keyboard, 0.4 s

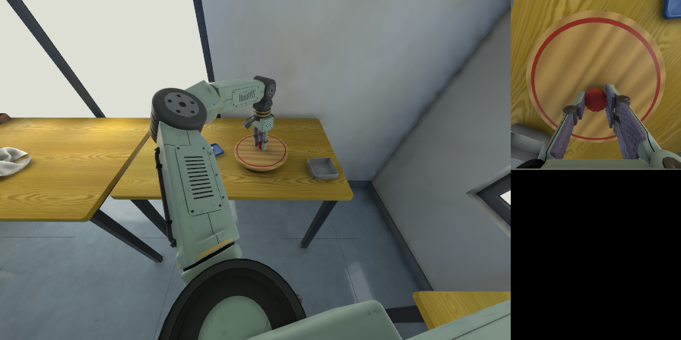R 28 489 607, 0 100 0, -53 0 85, 31. Base. Camera 581, 0 74 67, 100 0 0

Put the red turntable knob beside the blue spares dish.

> a11 r21 s2 e5 x31
